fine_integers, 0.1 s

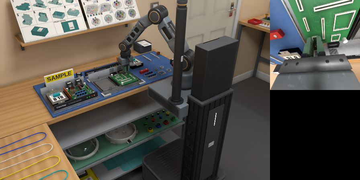R 463 182 926, 6 0 -100, 2 100 0, 13. Base. Camera -1029 1065 1810, 72 -46 -52, -55 -83 -2
46267,18188,92634,250,30811,-29,1344,0,0,0

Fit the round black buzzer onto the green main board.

46253,18176,92108,264,30814,-17,748,-2,0,-2
